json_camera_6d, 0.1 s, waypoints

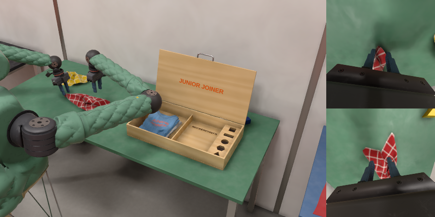R -396 -119 2010, 0 83 56, -49 49 -72, 36. L -637 -108 2184, 21 87 45, 49 -49 72, 30. Base. Camera 1172, 0 -83 -56
{"right": {"position": [-0.396, -0.119, 2.010], "rotation": [0.873, 0.274, -0.404, -0.488, 0.491, -0.721], "gripper": 0.036}, "left": {"position": [-0.637, -0.108, 2.184], "rotation": [-0.845, -0.067, 0.531, 0.491, -0.493, 0.719], "gripper": 0.030}, "base": [0.000, 0.000, 0.000]}

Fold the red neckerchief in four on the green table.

{"right": {"position": [-0.395, -0.116, 2.008], "rotation": [0.860, 0.292, -0.419, -0.511, 0.486, -0.709], "gripper": 0.030}, "left": {"position": [-0.638, -0.114, 2.180], "rotation": [-0.846, -0.069, 0.529, 0.490, -0.493, 0.719], "gripper": 0.030}, "base": [0.000, 0.001, 0.000]}
